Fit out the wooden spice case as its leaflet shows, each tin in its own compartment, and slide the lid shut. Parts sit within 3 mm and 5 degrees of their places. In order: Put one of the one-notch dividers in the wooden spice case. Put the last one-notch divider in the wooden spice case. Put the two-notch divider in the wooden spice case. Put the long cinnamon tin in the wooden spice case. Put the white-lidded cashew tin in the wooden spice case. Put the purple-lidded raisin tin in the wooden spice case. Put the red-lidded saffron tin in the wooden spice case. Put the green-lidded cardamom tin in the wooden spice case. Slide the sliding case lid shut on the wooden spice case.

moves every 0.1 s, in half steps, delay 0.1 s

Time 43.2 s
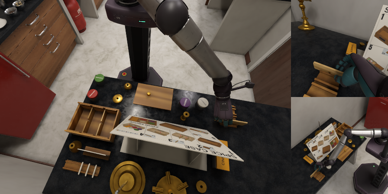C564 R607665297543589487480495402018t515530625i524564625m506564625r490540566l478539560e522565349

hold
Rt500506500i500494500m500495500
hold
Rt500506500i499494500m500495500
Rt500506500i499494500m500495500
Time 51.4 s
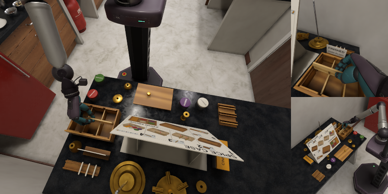C564 R438655295543589488477498403001t516539625i524555626m507555625r490543556l478542551e404550391

R500530500
R502530501
R501530503
R501526503
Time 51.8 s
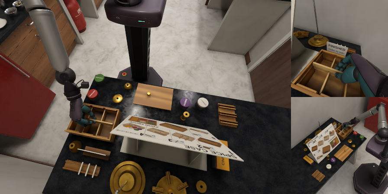C564 R438661295544589488477498403001t516539625i524555626m507555625r490543556l478542551e403556391

R501522503
R502518501
hold
hold
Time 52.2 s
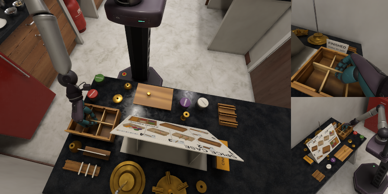C564 R438665295544589488477498403001t516539625i524555626m507555625r490543556l478542551e403559391

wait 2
Rt501508498i499496499m499497499
Rt499500500i500499500m500499500
Rt500498500i500502500m500502500
Rt500496500i500504500m501504500
R501498503t500491499i501509499m500510499r500499502l500499501
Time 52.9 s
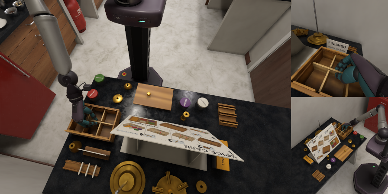C564 R438664295544589488477498403005t515537625i525556626m507557625r490543556l478542551e403559391

Ri499508500m500508500r501496503l500500503
Rt500495500i499505500m499504500r500499505l500499503
Rr500499503l501498506
Rr500501505
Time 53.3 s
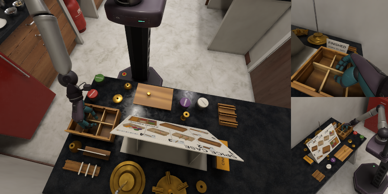C564 R438664295544589488477498403020t515529624i524565626m506565625r490541560l478541554e403559391

R500496500r500499505l500500503
R502492501r500499505l500500502
R502488501r500500502
R502484501r500500501
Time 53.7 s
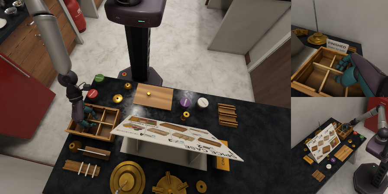C564 R438664295544589488477498403020t515529625i524565626m506564625r490540565l478540558e403558391

R501474503l501500501
R501456503
R501428503
R502408501
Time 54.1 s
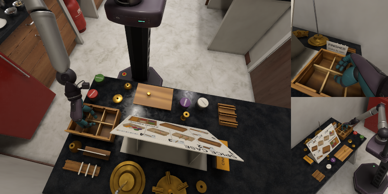C564 R438658295544589488477498403020t515529625i524565626m506564625r490540566l479539560e403551391

R502398501
R502396501
R502396501
R502396501
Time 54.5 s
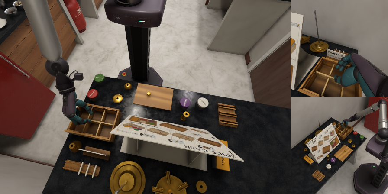C564 R438641295543589488477498403020t515529625i524565626m506564625r490540566l479539560e407534393

R501396503
R499396502
R501396503
R502396501
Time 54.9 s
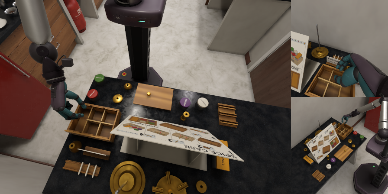C564 R437622295543589488477498403020t515529625i524565626m506564625r490540566l479539560e414519397

R502396501
R502416501
R502450501
hold
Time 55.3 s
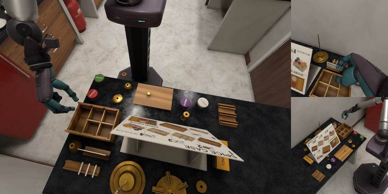C564 R438605295543589488477498403020t515529625i524565626m506564625r490540566l479539560e420509400

hold
R501498503
hold
R501496503
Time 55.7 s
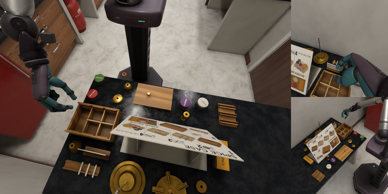C564 R438604295544589488477498403020t515529625i524565626m506564625r490540566l479539560e420509401

R501490503
R499486502
R501484503
R501486503
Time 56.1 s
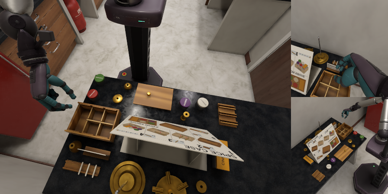C564 R438602295544589488477498403020t515529625i524565626m506564625r490540566l479539560e421508401

hold
hold
hold
B500501500
B500505500
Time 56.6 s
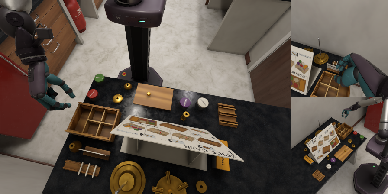C564 R438602295544589488477498403020t515529625i524565626m506564625r490540566l479539560e422507401

B500513500
B500523500
B500533501
B500542501
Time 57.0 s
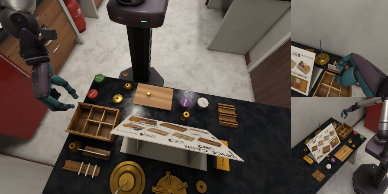C564 R444602294544589488477498403020t515529625i524565626m506564625r490540566l479539560e430507399

B500549501
R502498501 B500555501
B499561501
B499565501
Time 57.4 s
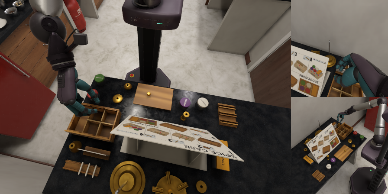C564 R466602289544589488477498403020t515529625i524565626m506564625r490540566l479539560e453507394

B500568501
B500569502
B500569502
B499568501
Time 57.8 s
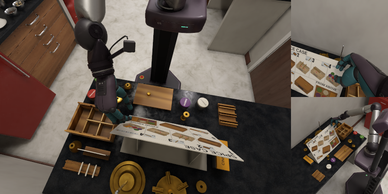C564 R496602282544589488478498403020t515529625i524565626m506564625r490540566l479539560e483507388

B500565501
B500561501
B500555501
B500549501
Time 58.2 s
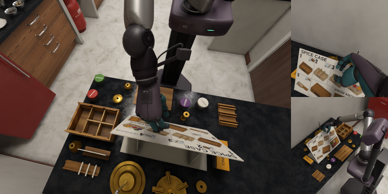C564 R524602277544589488478498402020t515529625i524565626m506564625r490540566l479539560e509507382

B500542501
B500534500
B500524500
B500514500
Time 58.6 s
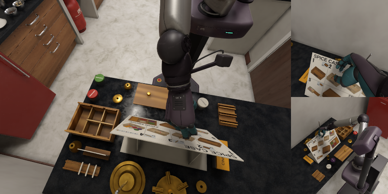C564 R541601273543589489478498402020t515529625i524565626m506564625r490540566l479539560e524507379

hold
hold
hold
hold
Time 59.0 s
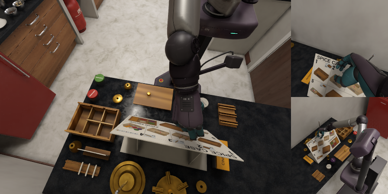C564 R542602273544589488478498402020t515529625i524565626m506564625r490540566l479539560e525507379

hold
hold
Rt500495501i500507502m500496497
Rt499482502i497521503m499484484
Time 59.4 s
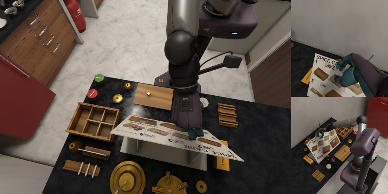C564 R543601273544589489478498402020t515529625i524565626m506564625r490540566l479539560e525507379

Rt499468500i494533500m499480468
Rt500466497i495532496m500486461
Rt501475496i494520495m501496470
Rm501500483
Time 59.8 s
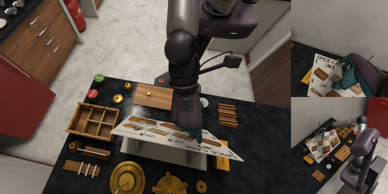C564 R543601273544589489478498402061t515496625i518600626m505544587r490540566l479539560e525507379

Rm501499492
Rm500499496
hold
hold
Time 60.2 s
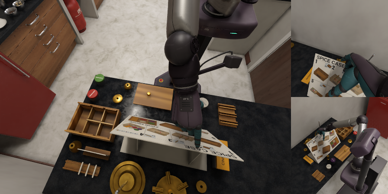C564 R543601273544589489478498402071t515488623i515605624m506543575r490540566l479539560e525507379

hold
R513502514500508500500t500517502i500484502
R526506527498516499500t500518502i500482502
R546512542496528498500t500516501i500485501
R559516551497538496500t500502500i500498500
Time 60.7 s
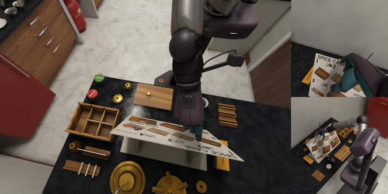C564 R546603276543589484470497405046t515505625i515588626m506543575r490540566l479539560e527504381

R568518552497544496500t500508500i500493500m500500498r500500499l500500499
R570518548496546495500t500505500i500498500m500500499r500501500l500499500
R566520542495546497500t500511500i500493500m500500498r500500499l500500499
R565520535495546497500t500498500i500502500m500500501r500500501l500500501
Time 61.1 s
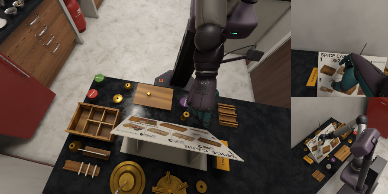C564 R558606284539587470445496417037t515511625i515584626m506543573r490540566l479539559e535497380

R564520525496544498500
R563518518496544498500
R559518509496546498500
R558518501496546500500e542520420
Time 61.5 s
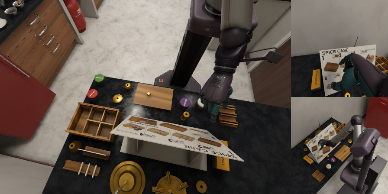C564 R569609286531585458424496436042t515508625i515586626m506543574r490540566l478539560e545496370

R557520491496546500500
R558520485496546500500
R556520475496546500500
R555520468495546502500
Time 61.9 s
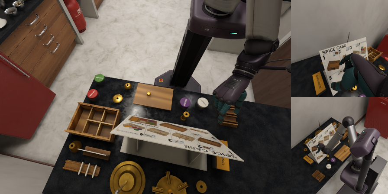C564 R579613283517584449408494460042t515508625i515586626m506543574r490540566l478539560e552502354

R551520459495546502500
R550520452495546502500
R549518442496546500500
R548520435495544502500
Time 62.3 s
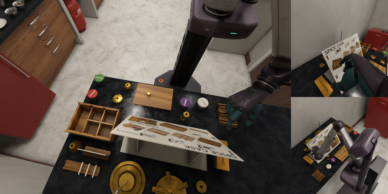C564 R587617274501582443401493488042t515508625i515586626m506543574r490540566l478539560e563513339

R545530429495544502500
R541546427496542503500
R532574440497532501500
R521602457497522501500e549612447
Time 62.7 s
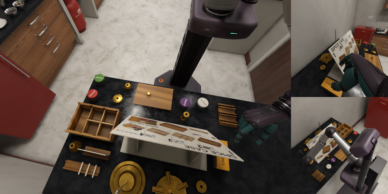C564 R594625261485581444401492513042t515508625i515586626m506543574r490540566l478539560e575528326

R511620472497514501500e540616455
R508622477497512501500
R506604480497508501500
R505578487498506499500
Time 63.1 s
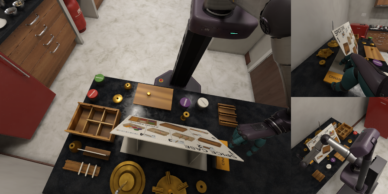C564 R596646256480581444403491522042t515508625i515586626m506543574r490540566l478539560e582548319

R501544494
R500518500
hold
hold
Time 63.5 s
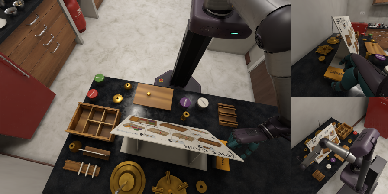C564 R596652255479580444403491523042t515508625i515586626m506543574r490540566l478539560e584553318

R499498502
hold
R497498501
R495498502
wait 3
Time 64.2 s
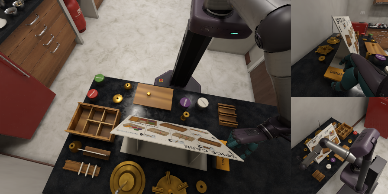C564 R596652255480580444403491523042t515508625i515586626m506543574r490540566l478539560e584553318

R496504503
R492512502
R479526505499500502500
R471536507
R473546508
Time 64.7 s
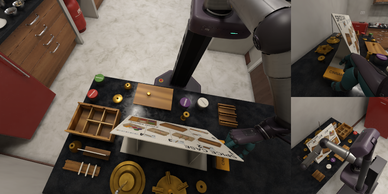C564 R593656255479580444403491523042t515508625i515586626m506543574r490540566l478539560e583556318

R484548505
R494542503
R496530503500500500500
hold
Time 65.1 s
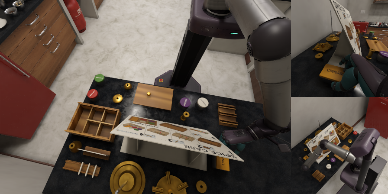C564 R591664256479580444403491523042t515508625i515586626m506543574r490540566l478539560e584562318

hold
R499500502
hold
hold
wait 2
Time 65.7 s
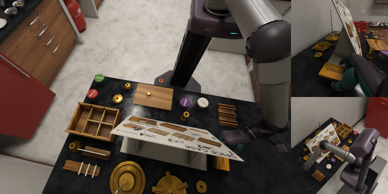C564 R591665256479580444403491523042t515508625i515586626m506543574r490540566l478539560e584562318

Rt500504500i500496500
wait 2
Rt500503500i500496500
Rt500503500i500496500
Ri500495500
Rt500503500i500500499
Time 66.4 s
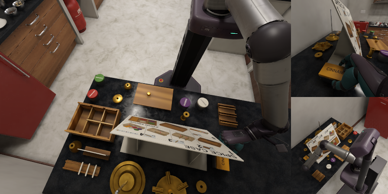C564 R591665256479580444403491523034t515513625i515580625m506543574r490540566l478539560e584562318

Rt500501500i500498500
Rt500506499i500493499m500500499r500500498l500500498
Rt500510499i501487499m500500497r500500497l501500497
R499488502t500512498i501486498
R499470502t501514498i502486498m500500497r500500497l501501497
R503442506i501486498m500500497r500500497
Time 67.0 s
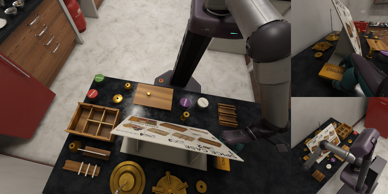C564 R591663256479580444403491523032t515514624i515578625m506544571r490540563l479539557e584561318

R506412514m500500497r500500497l500500498
R514400537m500500497r500500497l500500498
R524404565
R533420592m500500497r500501497l500501498
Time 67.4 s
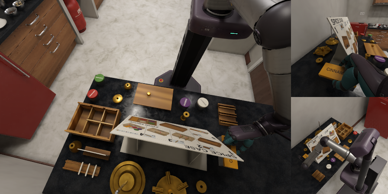C564 R594647261479580444403491523032t515514624i515578625m506544568r490540560l479540554e581547320

R532438610
R528452619m500500497r500501498l500501498e497452514
R517464627
R490470621m500501498r499501498l500501498
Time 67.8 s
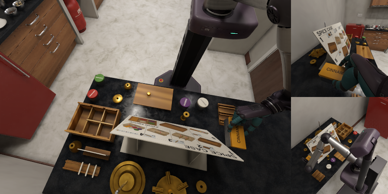C564 R599638281479580444403491523032t515514624i515578625m506544564r490541557l478541552e580537322

R454476609
R417482588
R392488567
R378492551e422466531
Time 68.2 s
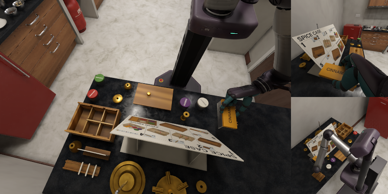C564 R588634298479580444403491523032t515514624i515578625m506545563r490542556l478542551e572529326

R373492539e420468537
R370494533e417468542
R370494528
R370496528
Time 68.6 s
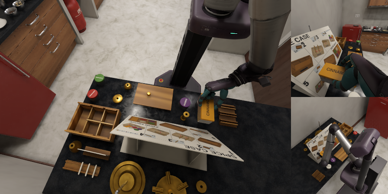C564 R565634304479580444403491523032t515514624i515578625m506545563r490542556l478542551e558522334

R370496528
R370496528
R370496528
R370496528e436476561
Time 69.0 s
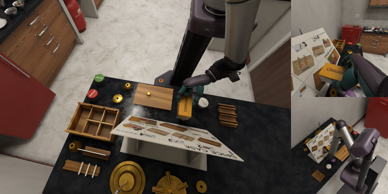C564 R542633308479580444403491523032t515514624i515578625m506545563r490542556l478542551e546517344

R371496527e439480563
R371496527e444482563
R371496527e452482561
R371496527e457486561
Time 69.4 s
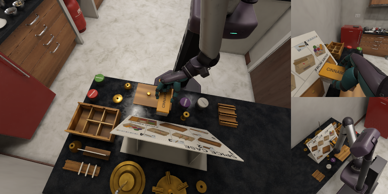C564 R518633313479580444403491523032t515514624i515578625m506545563r490542556l478542551e536513355

R370494524e460488558
R369494521e461492556
R370494519e464496551
R370494515e467502546
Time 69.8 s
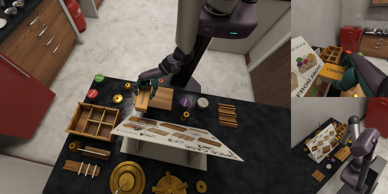C564 R495633316479580444403491523032t515514624i515578625m506545563r490542556l478542551e529512365

R370494510e469508538
R369494503e470514532
R371494495
R371492486
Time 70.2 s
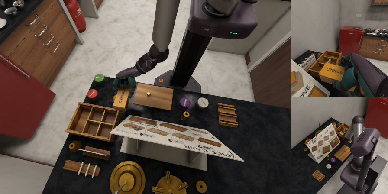C564 R471632317479580444403491523032t515514624i515578625m506545563r490542556l478542551e523514371

R373492478
R375494470
R377496462
R378500456
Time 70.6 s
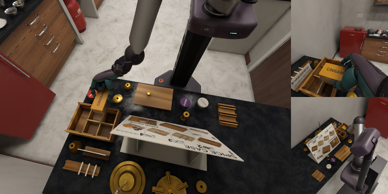C564 R448632312479580444403491523032t515514624i515578625m506545563r490542556l478542551e519520370

R381506451
R387516449
R397528450
R423538457
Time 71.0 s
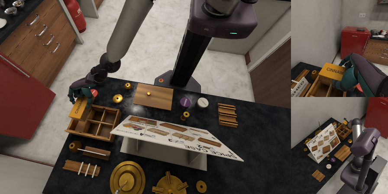C564 R427635304480580444403491523032t515514624i515578625m506545563r490542556l478542551e516534362

R453540468
R480532483
hold
hold
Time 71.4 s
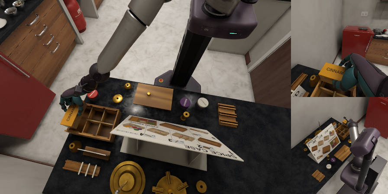C564 R420642299480580444403491523032t515514624i515578625m506545563r490542556l478542551e516545356

R504498502t500514498r500501500
hold
hold
R499504502499498497500
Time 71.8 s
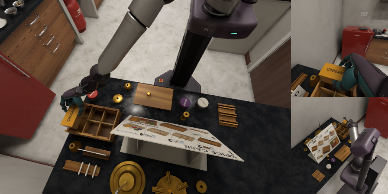C564 R420642299479580444403491523032t514514624i515578625m506545563r490542556l478542551e516545356

R499512502497496496500
R499518502497496496500
R501520503497498496500
R502526501
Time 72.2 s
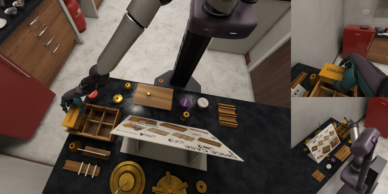C564 R420645299482580443403493521032t514514624i515578625m506545563r490542556l478542551e514548358

R502532501
R502542501
R501544503
R503540504
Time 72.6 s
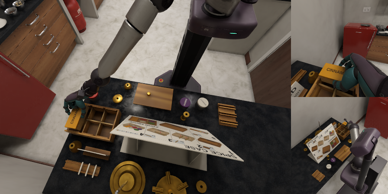C564 R420652299483580443402494521032t514514624i515578625m506545563r490542556l478542551e512555359

R503532504
R504524502
R502520501
R502514501
